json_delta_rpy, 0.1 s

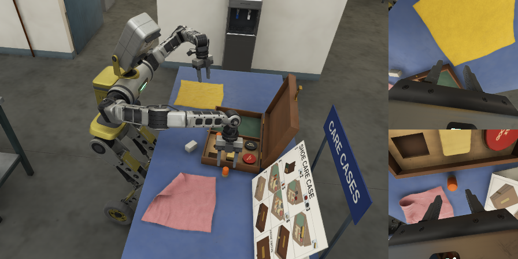R 595 -263 82, 5 -29 -95, 99 16 0, 57. L 363 247 162, 16 -11 -98, 56 83 0, 50. Base. Camera 663 -1137 1037, -18 73 -66, 96 27 3

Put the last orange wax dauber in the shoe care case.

{"right": {"position": {"x": 0.8, "y": 0.6, "z": -11.5}}}
